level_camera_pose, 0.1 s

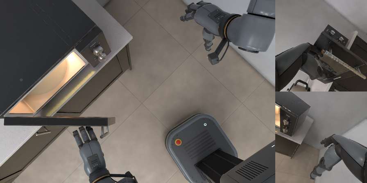R 178 670 251, 0 100 0, -54 0 84, 96, tips 17 -13 122, 29 106 124, 6 107 125, -18 107 121. L -177 823 -84, -42 83 36, 21 48 -85, 56, tips 17 -11 124, 27 -82 125, 6 -83 125, -16 -83 121. Camera 978, 0 99 10, 100 0 0
R545668313500600500446500584096t500500500i500500500m500500500r500500500 L456706229458583536521548415056t500500500i500500500m500500500r500500500

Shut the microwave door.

L456707238458578546518557420057i500499500
